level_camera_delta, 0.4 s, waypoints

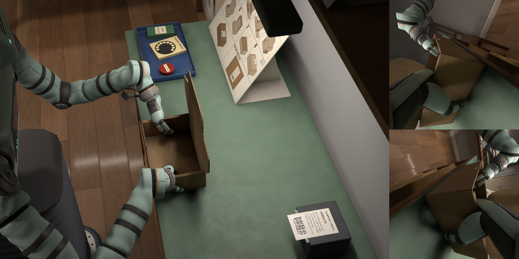R -55 1274 902, 49 87 5, -14 2 99, 3, tips 11 29 104, 17 45 103, 6 46 103. L -97 1274 1122, 45 89 2, -23 9 97, 5, tips 12 -31 104, 18 -48 104, 3 -50 105. Base. Camera 2095, -1 75 66, 100 1 0

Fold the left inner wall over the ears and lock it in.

R500500498500500501497t505528487i500486492m498489493 L500500498500500500496t502489497i499505498m500502499 B514524500
